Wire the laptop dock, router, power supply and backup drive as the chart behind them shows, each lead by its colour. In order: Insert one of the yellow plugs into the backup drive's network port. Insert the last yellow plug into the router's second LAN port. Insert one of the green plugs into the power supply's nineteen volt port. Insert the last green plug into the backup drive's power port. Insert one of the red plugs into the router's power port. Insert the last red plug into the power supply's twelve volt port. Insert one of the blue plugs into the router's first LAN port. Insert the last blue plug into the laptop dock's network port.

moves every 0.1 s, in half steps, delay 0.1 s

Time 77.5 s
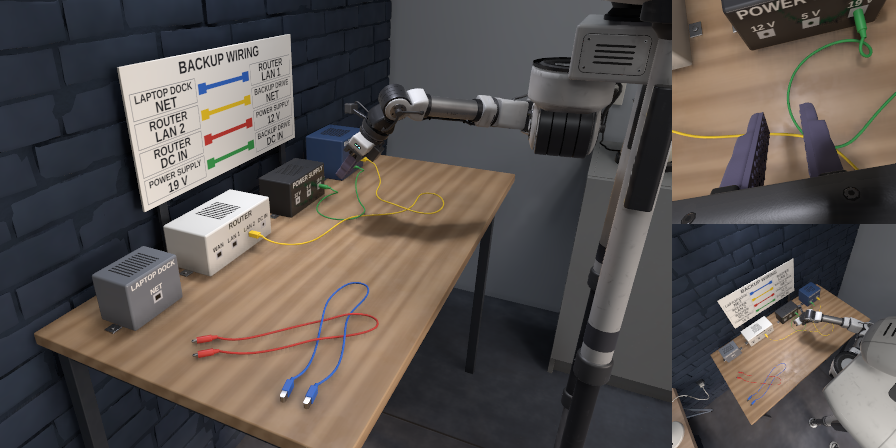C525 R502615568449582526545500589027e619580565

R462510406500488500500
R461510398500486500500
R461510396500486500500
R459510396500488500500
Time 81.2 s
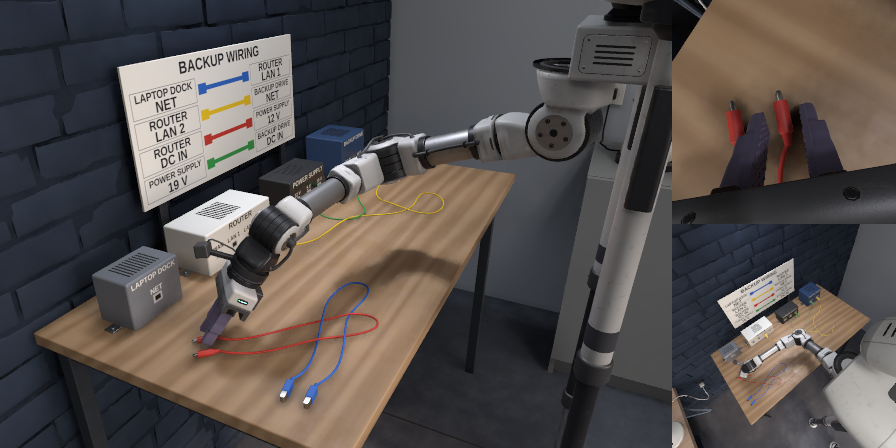C525 R438646446445582486475499597027e526592525

R498506500
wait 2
R498504500
R498504500500500498474
hold
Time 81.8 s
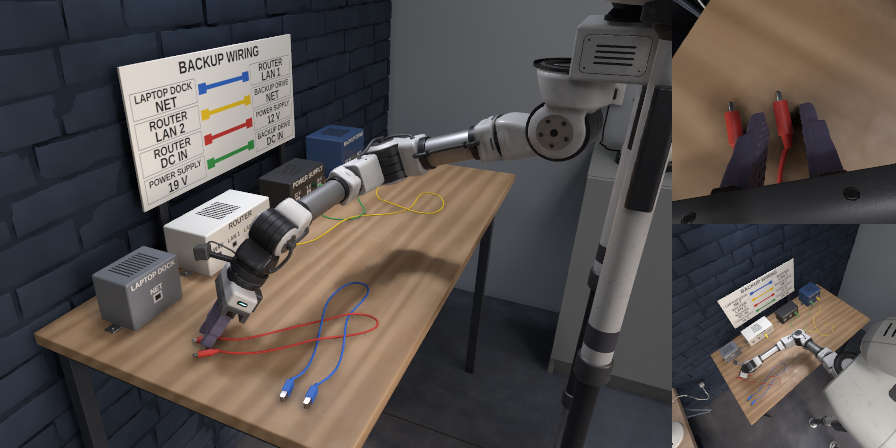C525 R438647446445582486475499597027e526592524

hold
hold
R500504498498500500500
hold
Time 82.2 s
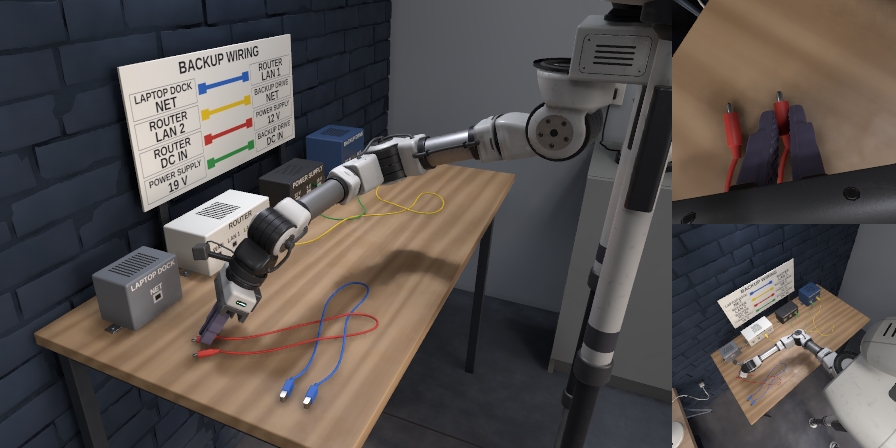C525 R437647446445582486475500597011e526592524

hold
hold
R502486500500502500500
R505468505500504500500
R515452536500512500500
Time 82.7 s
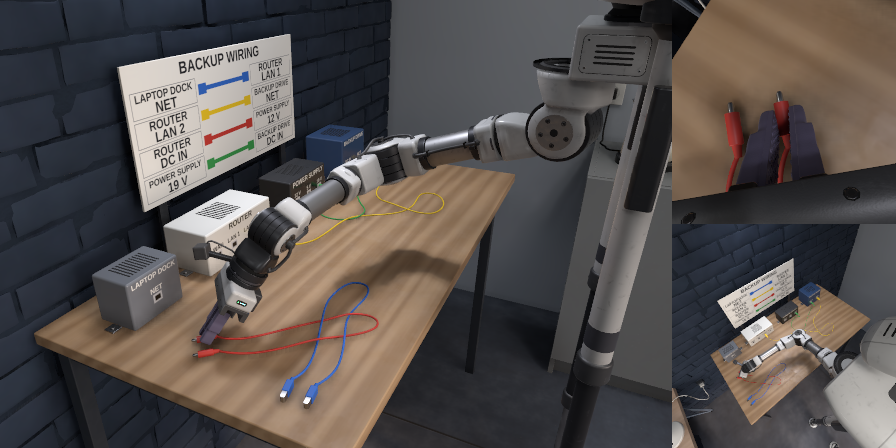C525 R438645446445582486476500597011e526591525

R527446569500518500500
R533456589500520498500
R536470596500522498500e546484561
R537478600500522500500
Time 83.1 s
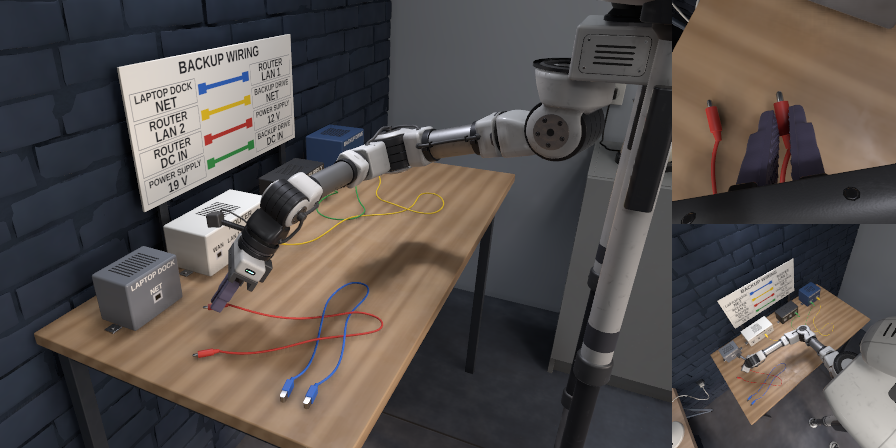C525 R444635461443582493488500599011e534588537

R537482600502522500500
R537488602502522498500
R535492602500522498500
R535494602500522500500
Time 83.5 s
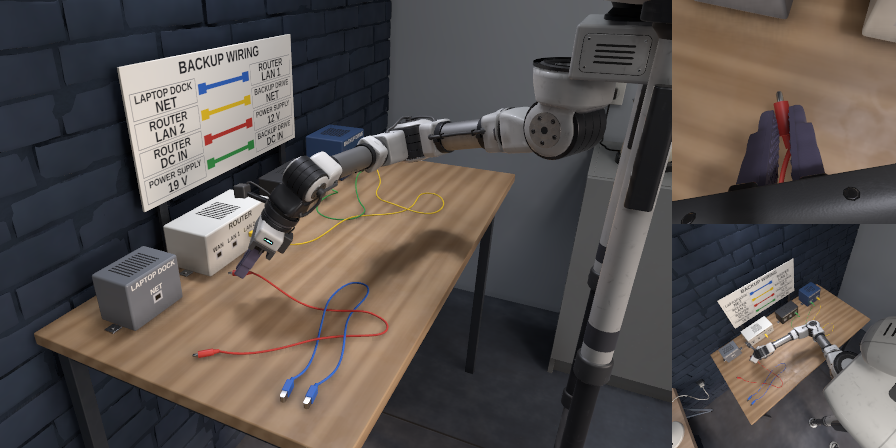C525 R451631480443582502503500600011e544587547

R533496603500522500500
R531498603500522500500
R529500603500522500500
R525504606500522500500
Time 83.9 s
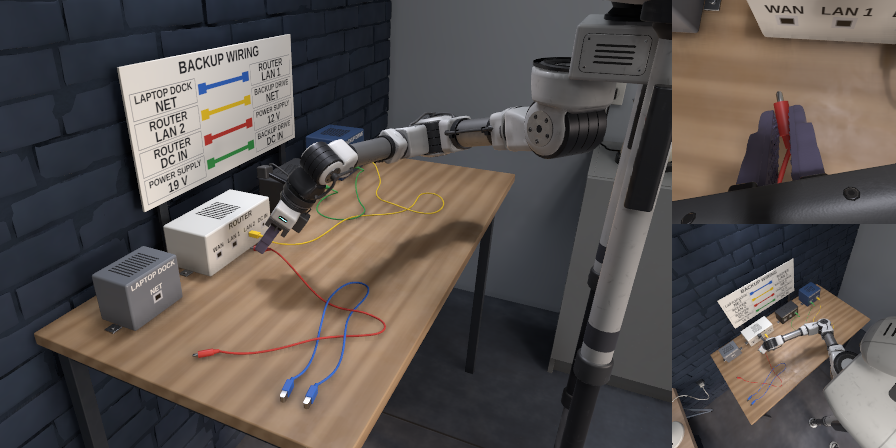C525 R459630503444582511520500598011e559588556

R521506606500522498500
R517512605502522498500
R511518601502522500500
R501524587500518500500
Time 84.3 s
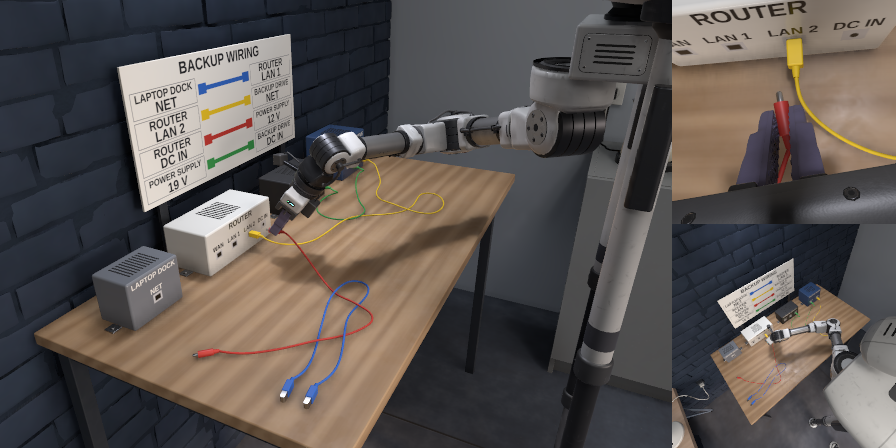C525 R464631526447582520535500594011e571588561

R492526564500514500500
R487524538500510500500
R486518520500506500500
R493510509
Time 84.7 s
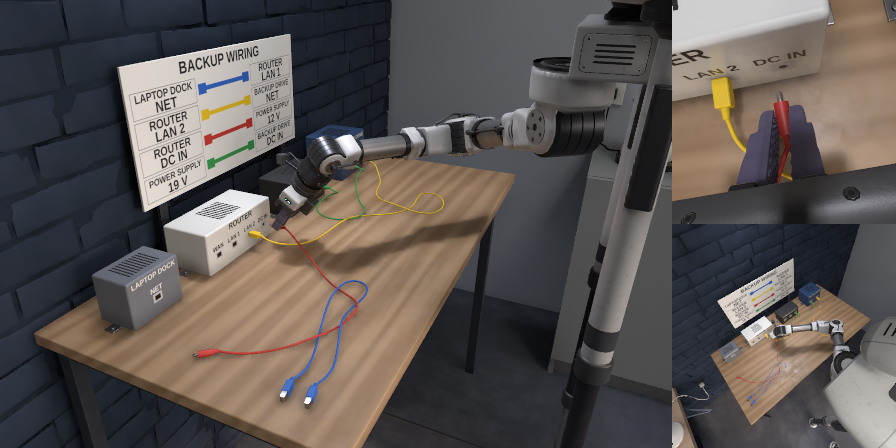C525 R463637540450582526546500589011e575590561

R498502502
Re498494502
hold
hold
